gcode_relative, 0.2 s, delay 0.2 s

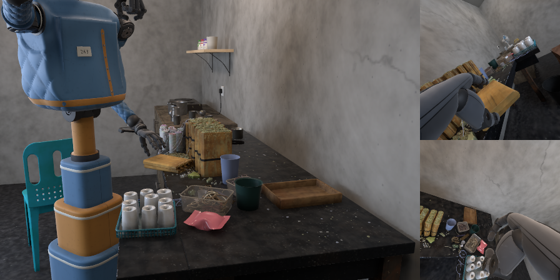R 441 -101 1482, 0 0 -100, 96 27 0, 7, tips 17 30 108, 25 62 109, 6 44 75, -13 41 67. L 213 217 905, 43 -16 -89, -87 20 -45, 78, tips 17 -26 124, 30 -119 118, 6 -124 121, -19 -121 116. Camera 1404 -1068 1360, -53 81 -22, 84 55 0

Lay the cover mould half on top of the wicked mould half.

T1 G91 G1 X0.0 Y0.0 Z0.0 A0.0 B0.0 C0.0 S6.5
T2 G91 G1 X3.0 Y9.5 Z37.7 A0.3 B1.5 C-0.3 S78.0
